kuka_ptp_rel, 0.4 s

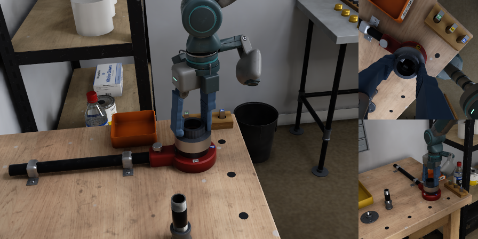R joints 17 40 95 1 45 -112, 592 -169 91, 0 1 -100, -100 -7 0, 53. Torso joints 249. Camera 862 514 594, -25 -79 -55, -94 33 -5

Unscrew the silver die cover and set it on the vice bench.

PTP_REL {A1 1.22, A2 0.82, A3 -1.70, A4 0.58, A5 0.91, A6 -29.26}
GRIP(64.6)
